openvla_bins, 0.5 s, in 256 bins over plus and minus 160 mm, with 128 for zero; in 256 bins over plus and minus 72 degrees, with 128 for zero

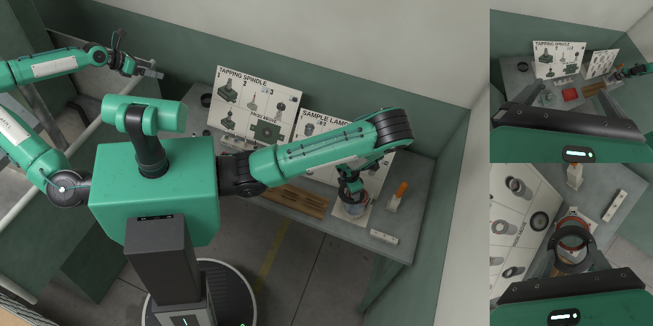R 418 106 1517, 28 50 82, 29 77 -57, 67. L -329 -335 1405, 76 9 64, 53 49 -69, 110. Base. Camera 2283, -1 -59 -81

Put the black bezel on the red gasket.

152 132 136 128 129 130 131 128 128 128 128 128 128 255 128 128 128
